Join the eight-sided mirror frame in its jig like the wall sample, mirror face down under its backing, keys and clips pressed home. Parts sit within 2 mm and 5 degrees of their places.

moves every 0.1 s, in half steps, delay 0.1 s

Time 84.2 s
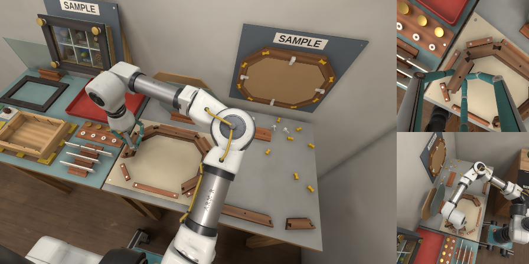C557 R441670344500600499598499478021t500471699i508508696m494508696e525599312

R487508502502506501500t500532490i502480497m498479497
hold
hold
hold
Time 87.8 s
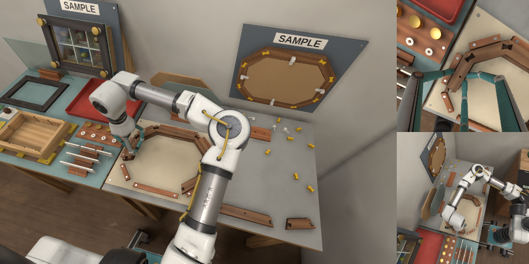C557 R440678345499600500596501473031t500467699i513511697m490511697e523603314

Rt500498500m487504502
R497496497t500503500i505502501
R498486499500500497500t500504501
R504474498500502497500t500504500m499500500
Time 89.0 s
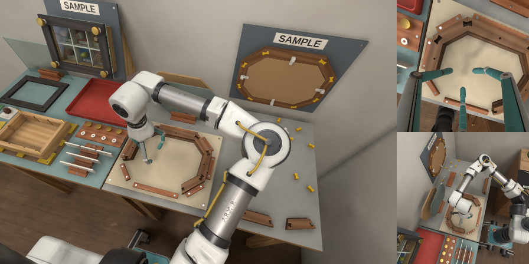C557 R462670334500600501590501456058t500464699i530518699m469518699e545600300

R654498421498538499500e627526367
R654498421498538499500e619532357
R653498423498538499500e609540348
R656498422498538499500e595552339
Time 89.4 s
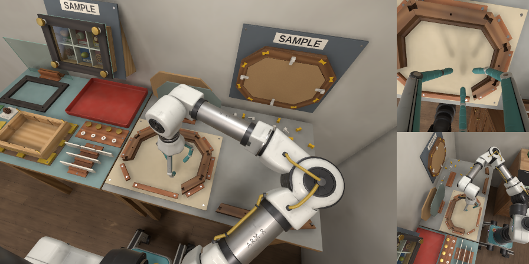C557 R487670322499600501578501438058t500464699i530518699m469518699e565603279

R654498424498538499500e586560334
R654498421498538499500e570564328
R654498421498538499500e554570328
R654498421498538499500e539572331
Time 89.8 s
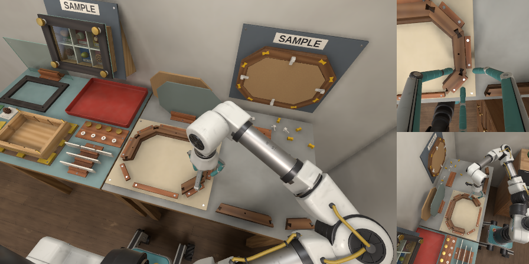C557 R512670310499600501564501423058t500464699i530518699m469518699e580611253

R654498421498538499500
R654498421498538499500
R654498421500538497500
R650498426498538496500
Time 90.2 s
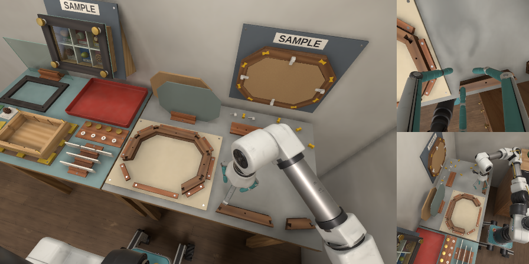C557 R537670297499600501546501411058t500464699i530518699m469518699e585623226

R635498431498534496500
R619498438498530499500
R606498443498526499500
R602498448498526499500
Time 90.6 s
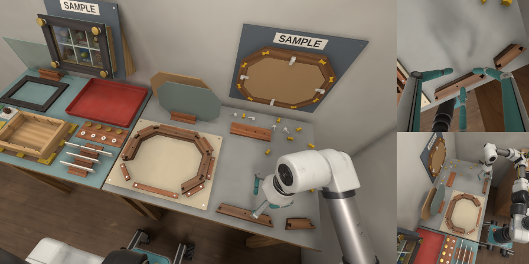C557 R560670286499600501528501404058t500464699i530518699m469518699e583633208

R602498448500526497500
R602498448500526497500
R602500448500524497500
R595502450498524499500
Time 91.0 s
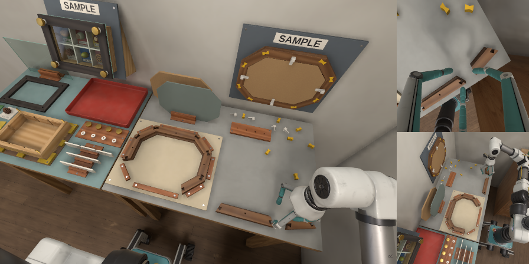C557 R577670278499600501514501401058t500464699i530518699m469518699e580637198

R573510460498518499500e479472451
R549516473498512499500e484468460
R524514487500506497500e488470471
R511506493
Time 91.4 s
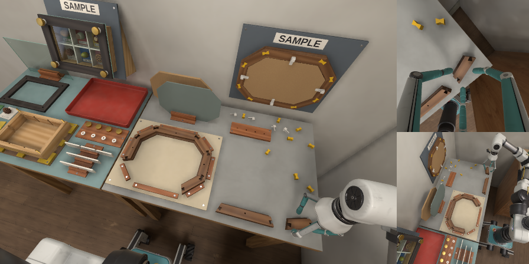C557 R590672271499600500503500400058t500464699i530518699m469518699e578636191

hold
hold
hold
hold
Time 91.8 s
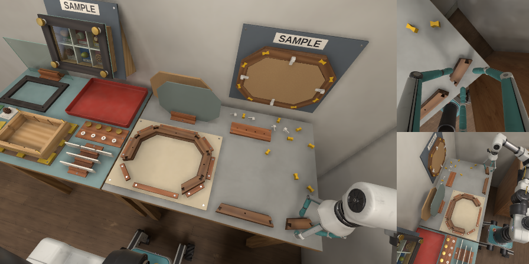C557 R592673271500600500502500400058t500464699i530518699m469518699e577633189

R496508502t500503500i498498500m502498500
R497518503t500504499i495497499m505497499
R497530503t500512498i486492497m515492497e495488490
R499534502t500502500i497499500m503499500e493486486
R497530500t500498501i503502501m497502501
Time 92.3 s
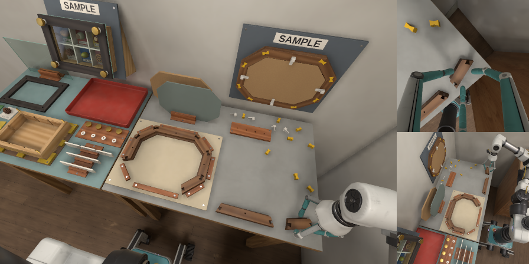C557 R592676271500600500502500400046t500470698i525514698m475514698e577633188

R497522500
R497514497i504502501
hold
hold
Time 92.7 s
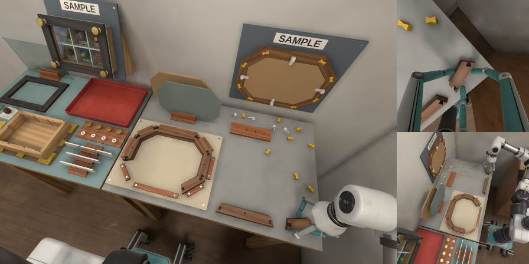C557 R592680271500600500502500400051t500468699i527516699m473516699e576632187

R497498500
hold
hold
hold
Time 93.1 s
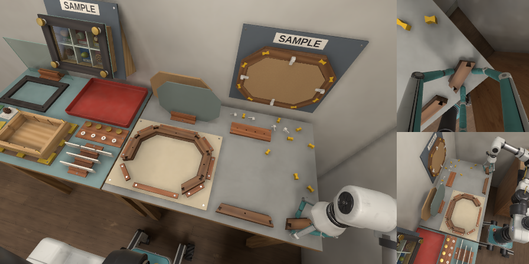C557 R592681271500600500502500400052t500468699i528516700m473516699e576631186

Rt500503500i498498500m502499500
Rt500508500i493496500m507496500
Rt500512500i489494500m510494500
Rt500512500i489494500m510494500
Rt500504499i496497499m503497499
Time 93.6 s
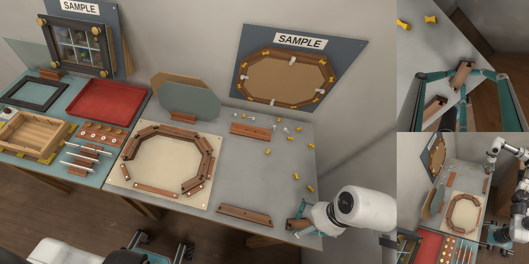C557 R592681271500600500502500400038t500474700i521514700m479514700e576631187

Rt500513495i488490494m512490494
Rt500522491i479483489m522483489
Rt500526491i477481489m524482489
Rt500528490i483480491m517481492
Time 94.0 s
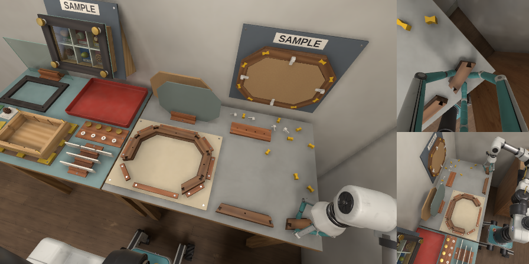C557 R592681271500600500502500400025t500475699i510512696m490512696e576631187

Rt500526492i485483493m514483494
R496494499i488483494m510483495
R485482503500502500500i488482493
R468466507500506500500i489481493m509482494
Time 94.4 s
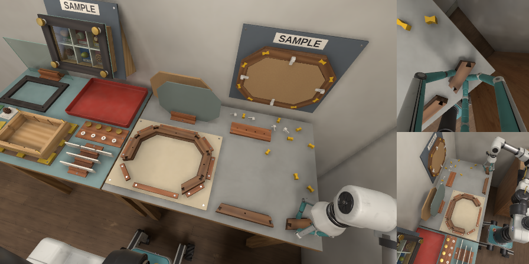C557 R592681271500600500502500400021t500475699i506511696m495511696e576631187

R438444518500512500500
R407430529500518500500i490480493m509481494
R374438540500524500500
R352458547500528500500i491479493m508480493
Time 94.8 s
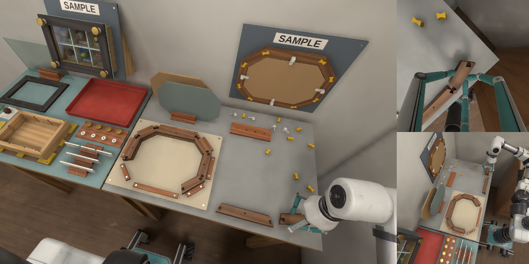C557 R582673275500600500495500400021t500474699i506511696m495511696e577631190

R338478548500532500500
R334490550499532502500t500527491i492479493m507480493
R331494550500534503500
R332496552500534503500i493479493m506480494
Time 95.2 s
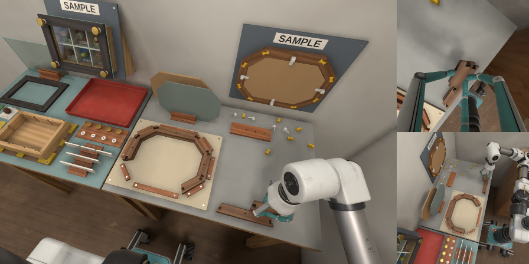C557 R557669283501600500479500402021t500473699i506510696m495510695e582631203

R331498550500534503500e517494646
R331498550500534500500i494480494m505480495
R331496550500534500500
R331496550500534500500t500529491i495480494m504480495
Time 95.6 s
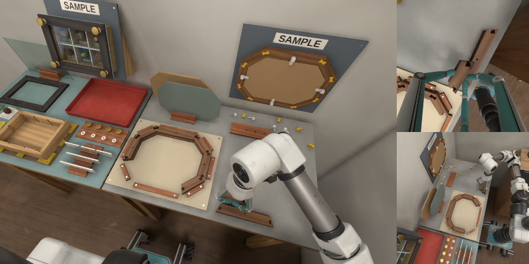C557 R531669292501600500461500408020t500473699i506510695m495510695e586630228

R331498550500534503500e462468680
R331498550500534503500i495479494m503480495e446456675
R332498549500534503500e428448667
R332496549502532501500i496479495m502479496
